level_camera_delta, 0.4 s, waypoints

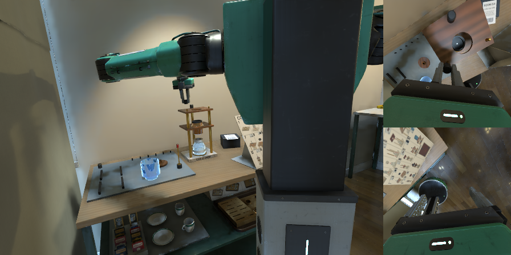R 691 -10 961, 0 100 0, 99 0 -16, 110. L -40 99 1132, 6 98 17, 95 0 -30, 20. Base. Camera 461, -2 22 98, 100 7 0

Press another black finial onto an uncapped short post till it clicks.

R500500500500500500500 L502514500500500500480 B500500500
